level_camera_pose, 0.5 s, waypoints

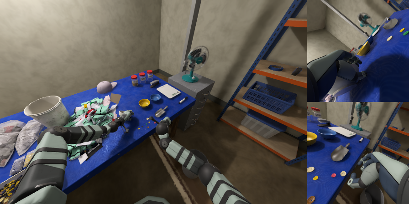R 64 611 467, -29 84 45, 76 -8 64, 18, tips 14 18 90, 14 60 92, 5 36 62, -8 34 55. L -176 640 544, 23 82 53, -33 58 -75, 23, tips 13 -22 104, 18 -58 105, 3 -58 105, -10 -58 102. Camera 1422, 0 66 75, 100 0 0
R516653367471584545576492564018t500500500i500500500m500500500r500500500 L456660386523582553467558425023t500500500i500500500m500500500r500500500

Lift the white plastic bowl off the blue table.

Rm500500501r500500501 L446648375515582556480558421030t500504500i500497500m500497500r500497500
